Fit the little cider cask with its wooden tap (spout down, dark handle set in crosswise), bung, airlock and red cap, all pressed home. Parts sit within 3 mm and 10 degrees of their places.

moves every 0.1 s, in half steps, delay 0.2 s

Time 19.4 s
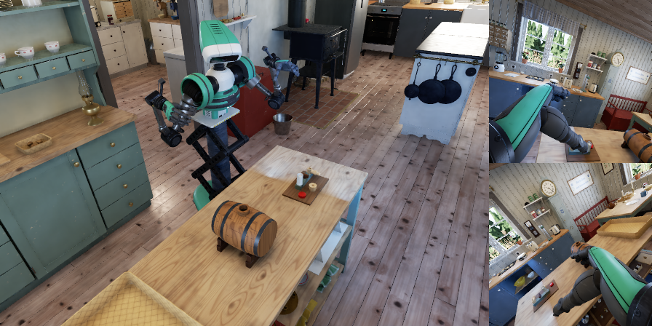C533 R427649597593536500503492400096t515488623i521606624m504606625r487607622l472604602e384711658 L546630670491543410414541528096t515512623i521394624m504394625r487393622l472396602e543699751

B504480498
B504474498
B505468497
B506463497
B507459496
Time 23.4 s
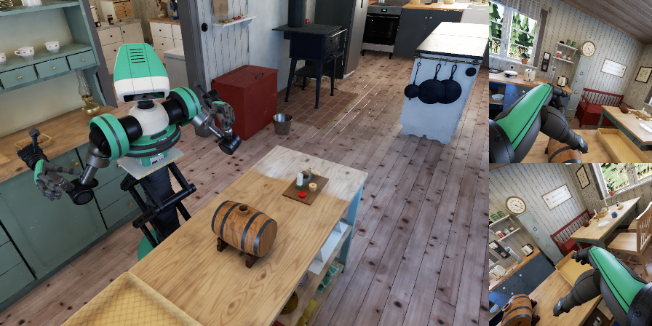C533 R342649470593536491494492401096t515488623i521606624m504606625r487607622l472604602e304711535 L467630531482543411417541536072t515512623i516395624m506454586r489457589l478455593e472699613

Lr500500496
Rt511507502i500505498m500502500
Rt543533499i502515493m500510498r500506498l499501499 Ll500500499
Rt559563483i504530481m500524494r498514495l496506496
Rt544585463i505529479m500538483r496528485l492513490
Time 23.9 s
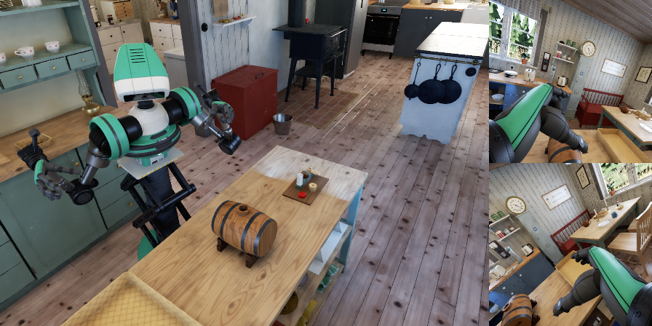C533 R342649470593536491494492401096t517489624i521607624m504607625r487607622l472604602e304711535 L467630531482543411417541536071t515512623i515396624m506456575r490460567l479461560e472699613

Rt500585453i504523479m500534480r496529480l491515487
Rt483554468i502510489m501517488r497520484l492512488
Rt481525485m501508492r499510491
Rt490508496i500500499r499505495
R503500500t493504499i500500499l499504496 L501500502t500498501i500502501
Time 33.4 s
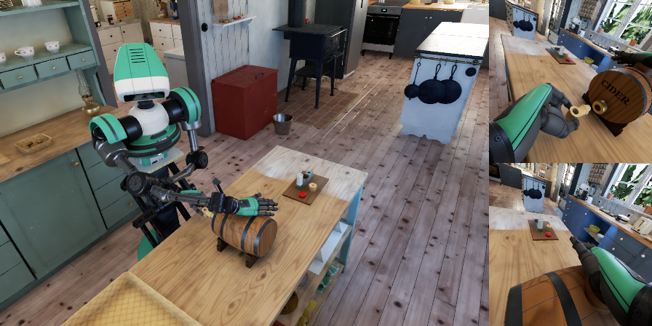C533 R496713492510592538596480522027t555604574i526639602m505653602r482645597l460623585e393676499 L446728515554552433421502438009t516470624i516436625m506455563r490458556l478458551e427720608

Rt499500500
Rt501500500
Rt498501500i501503496 L500498500
hold
Rt499500500
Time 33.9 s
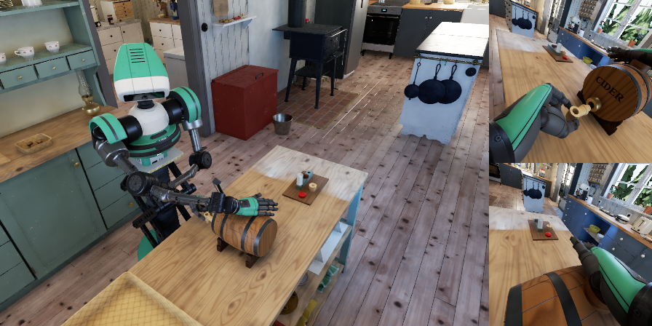C533 R496713492510592538596480522027t555604574i526640601m505653602r482645597l460623585e393676499 L448729510554551432421501439009t516470624i516436625m506455563r490458556l478458551e432718604

L500496500
Rt502499500
Rt503498500
hold
Rt501499500
Rt501500499 L502500499
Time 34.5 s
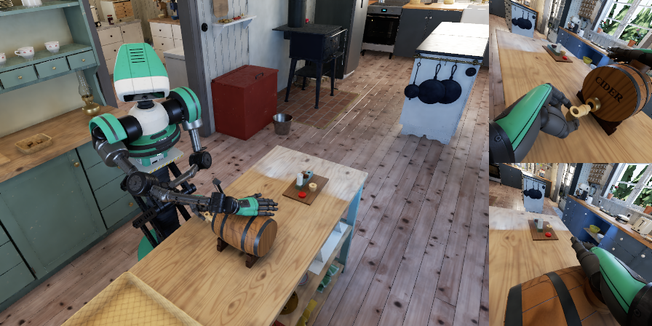C533 R496713492510592538596480522028t555604574i527640601m505653602r482645597l460623585e393676499 L448729510553551432421501439009t516470624i516436625m506455563r490458556l478458551e432718604

L509500495498498501500e509498495
Rt501500500 L515500493496498501500e516494491
L516500491e519492492
L515498493e518492490
Rt498501500 L513498491e518492490
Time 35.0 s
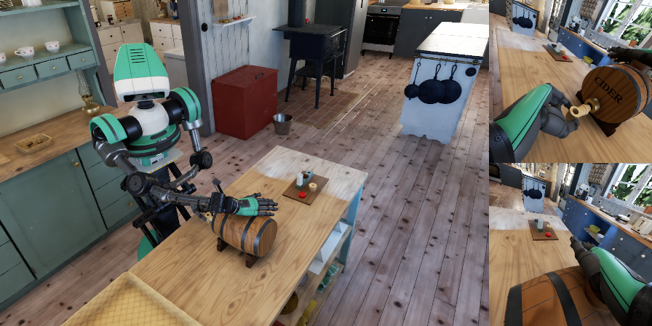C533 R496713492510592538596480522028t556603574i527640601m505653602r482645597l460623585e393676499 L450729509554550432422500438009t516470624i516436625m506455563r490458556l478458551e433718603

Rt497501500 L513500491e518490490
Rt497501500 L513498491e518490490
Rt500500501 L510498494e513492491
L505500496e508496493
Rt500500501
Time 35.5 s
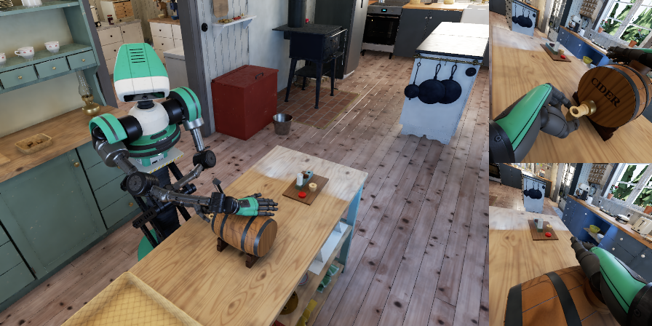C533 R496713492511592538596480522028t554604574i527640601m505653602r482645597l460623585e393676499 L454729507554550432422500438009t516470624i515436625m506455563r490458556l478458551e438715600

Rt501500500
hold
Lt501491498i501509498r500499500
Rt501500499 Lt500498500i500502500r500499500
Rt500500499 Lt500501500i500499500r500501500
Lt500501500i500499500r500501500
Rt499500500 Lt500502500i500498500
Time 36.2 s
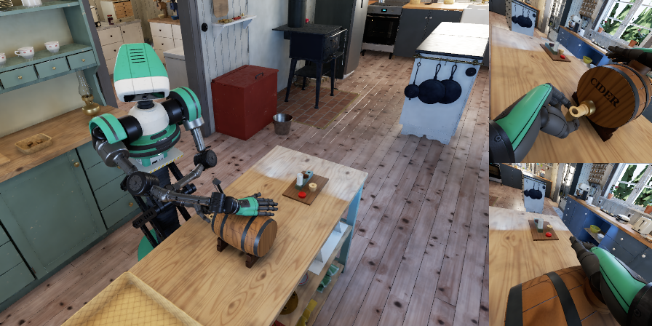C533 R496713492510592539596480522028t557604574i527641601m505653602r482645597l460623585e393676499 L454729506554550432422500438011t515471624i515435626m506455563r490457556l478458551e439715600

L502498499t500502500i500498500
Lt500507500i500493500m500500502r500501502l500501501
Lt500512500i500488500m500501506r500501506l501503503
Lt500514500i500486500l501502505
Lm500500506
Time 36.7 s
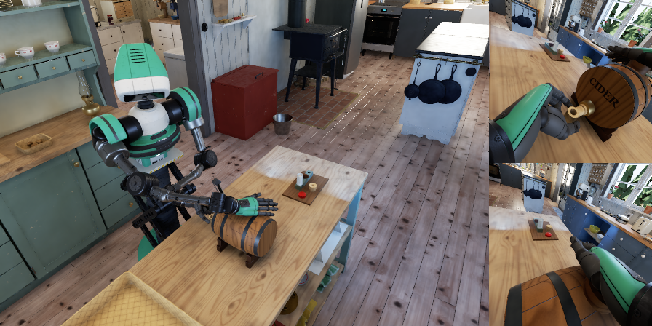C533 R496713492510592538596480522028t556604574i527641601m505653602r482645597l460623585e393676499 L455729506554550432422500438019t515477625i515429626m506455564r490459557l478459551e439715599

Lm500500506r500500502l500500502
Rt500500501 Lr500500502l500500502
Lr500500502
Lm500500501r500500502l500500502
L499500498t500504500i500497500r500500502l500500502
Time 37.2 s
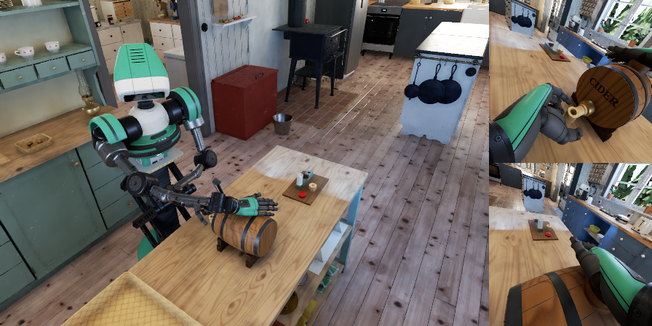C533 R496713492510592538596480522028t556604574i527641601m505653602r482645597l460623585e393676499 L455729506554550432422500438037t515489624i515418626m506456573r490460563l479461557e439715599

L495504491t500509500i500491500
Rt500500499 L491508484t500509500l500500502e499490480
L490508479e502486475
L493508482e500488479
Rt499500500 L494504490e498494489
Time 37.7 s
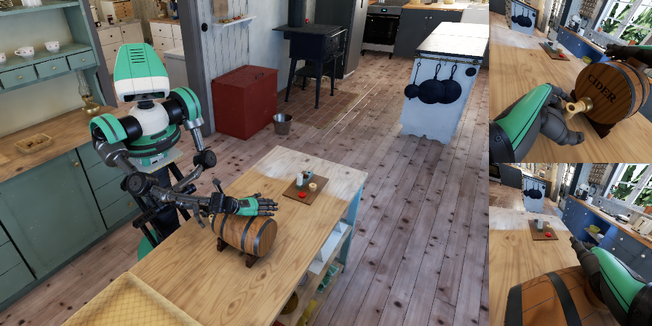C533 R496713492510592538596480522028t556604574i527641601m505653602r482645597l460623585e393676499 L453730503554550432422500438049t515497625i515409626m506456574r490460566l478461559e439714597

hold
Rt500500501
Rt501500500
Rt500501500
Rt500500499
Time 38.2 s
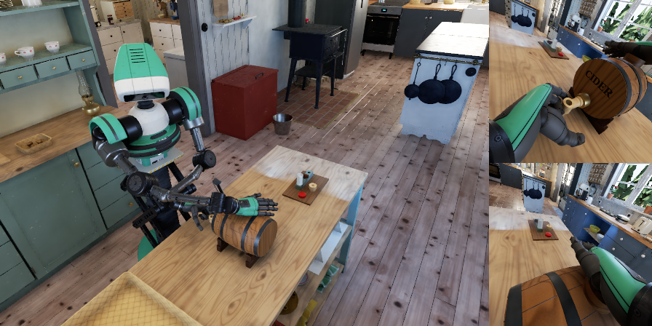C533 R496713492510592538596480522028t556604574i527641601m505653602r482645597l460623585e393676499 L452731501554550432422500438051t515499624i515409626m506456574r490460566l478461560e439712594

L500500503
Rt500499500
hold
Rt499500501 L500500500
hold
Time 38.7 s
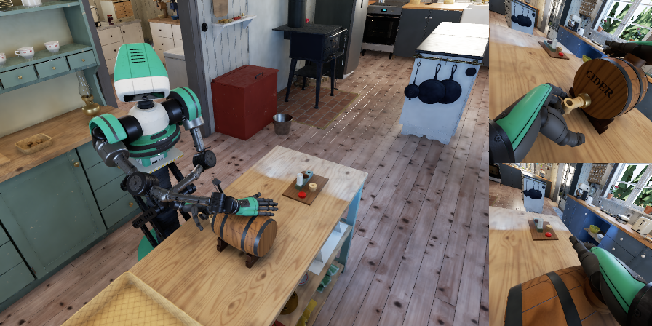C533 R496713492510592538596480522028t556604574i527641600m505653602r482645597l460623585e393676499 L452731502554550432422500438051t515499624i515409626m506456574r490460566l478461560e439712595

Rt502499500
Rt498501500 L503500497
L510498494e511492491
Rt498501500 L513498491e516488488
Rt498501500 L518500490e516486488
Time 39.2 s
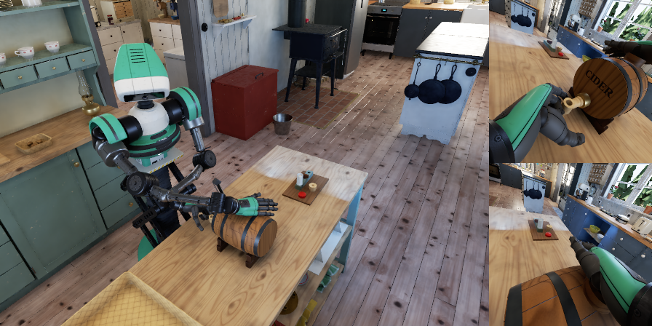C533 R496713492510592538596480522029t557603575i527641600m505653602r482645597l460623585e393676499 L453731501554550432422500438051t515499624i515409626m506457573r490460566l478461560e439712595

L522500486m499499503e516486488
L526498481e517486486
Rt501500500 L524498479e514488488
hold
hold
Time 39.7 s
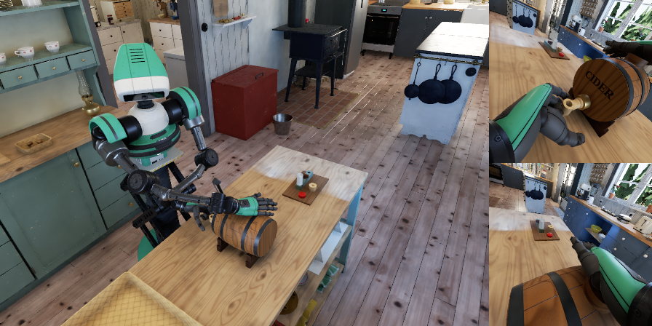C533 R495712492509591540595481523028t555604575i527641600m505653602r482645597l460623585e394675500 L454731501555550433422500437051t515498624i515409626m506457569r490460566l478461560e442710593

L499494496e516490494
Rt498501500 L476486512m500499507e518492500
Rt499500500 L465466527m500499507e508502509
R498520504t499501500 L470444539t500498500i500501500m500500502e481526530
R497496505t501499500 L506448556501498502500t500492500i500507500m500500499e477540554
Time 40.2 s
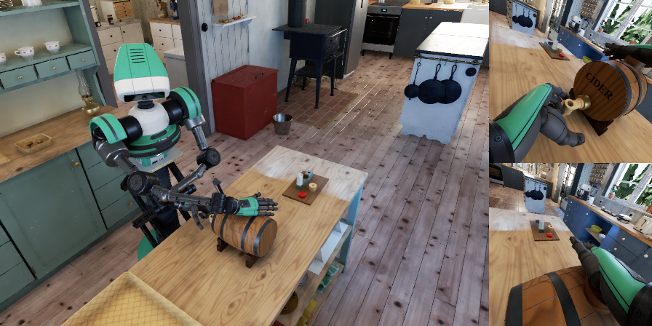C533 R496713492510591539595480522028t556604574i527641600m505653602r482645597l460623585e394675500 L451729503554550432422500438051t515498624i515409626m506456575r490460566l478461560e444708592

R497470505t500500499 L540464574501494502500t500488500i500511500m500501497e492540570
R491446502t497501500 L559474581500492500500t500489500i500510500e498534581
R481438493499506493500t498501500 L566480583500492500500t500490500i500511500e489532586
R459448477495508491500t496501501 L569484583500490500500t500491500i500512500e479528586
R436464462491508489500t501499500 L569486583502490499500t500491500i500507500e475522582
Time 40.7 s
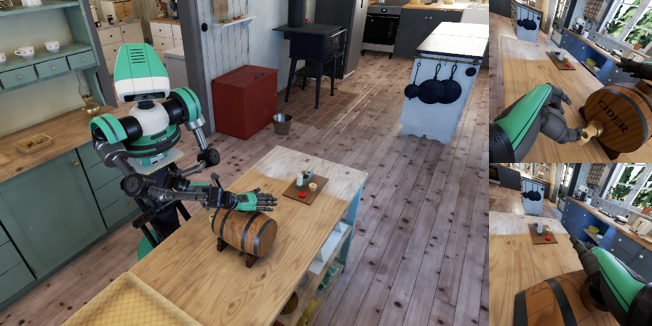C533 R495705492512591539596479520028t555604574i527641600m505653602r482645597l460623585e391676497 L458718520555551434424499435033t515487625i515420626m506457575r490460566l478461560e442717607

R417478453490510488500 L571486579503490500500t500492500i500506500e477516578
R407490450491510487500 L574490577501492502500t501498499i501507499m500499499l501500499e469512571
R405498450491510487500t501500500 L576492577500492500500t501500500i500503500m500499500l501500500e458510565
R407504450490510488500 L578494575500490500500t500499500i500503500e470506557
R407512450488510489500 L582496572501490502500t500493499i500506499m500500499r500500499l500500499e497496552
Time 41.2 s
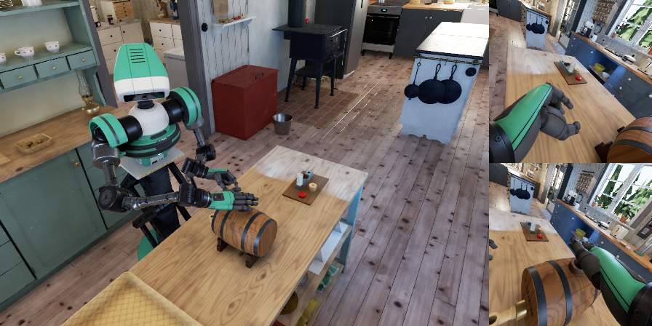C533 R475698480525592529594470514028t555604574i527641600m505653602r482645597l460623585e368684487 L478715542559553439429499430017t515476624i516432625m506457574r490460566l479461560e436722629

R408518448490510488500 L585498569501492502500t499500500i500500499m500500501r500500501l499500500e516490549
R409522449490510488500 L587500565503492500500t499500500i500498500m500500501l499500500e522488547
R409526449490510488500 L587502562503492500500t500502501m500500501l500500501e525488542
R409528449490510488500 L589502561500492500500l501500500e524486537
R413530451488510489500 L589504558500492500500i499499500e523484533
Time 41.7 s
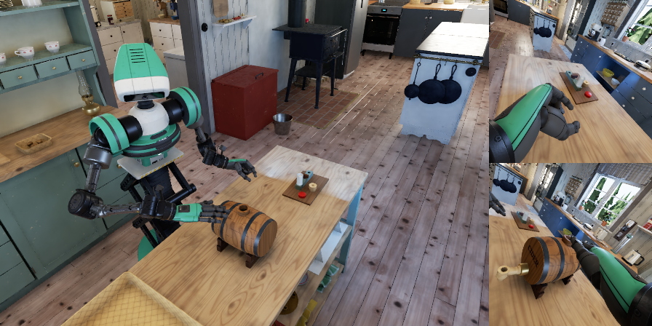C533 R450701466538591515591460508028t556604574i527641600m505653602r482645597l460623585e339689485 L501714561563554444434499425015t515475624i516433625m506456575r490460566l478461560e436721643

R425528456489508491500 L592506555501492502500e525484526
R440524464493506492500 L594508554501492502500e525484520
R466516479497504497500 L594510551501494502500e527486516
R489504493 L594510551501494502500e529486512
L595512550501492502500e529486506
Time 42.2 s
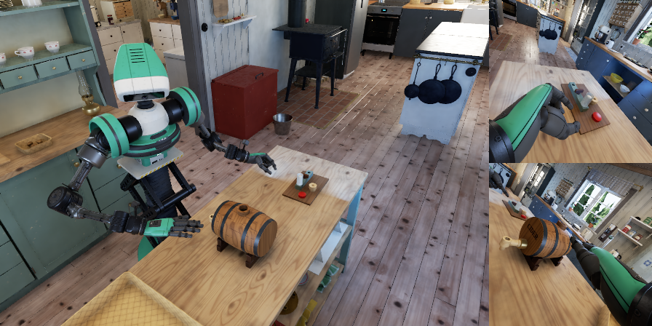C533 R430708455548588503588452505028t555604574i527641600m505653602r482645597l460623585e316688491 L526715576566555449439499421016t515475625i515432625m506456575r490460566l479461560e442717652

L594514546501494502500e531484500
L588520538501494502500e530486495
L579524527e529490488
L566532512500496500500e526494481
L552536500
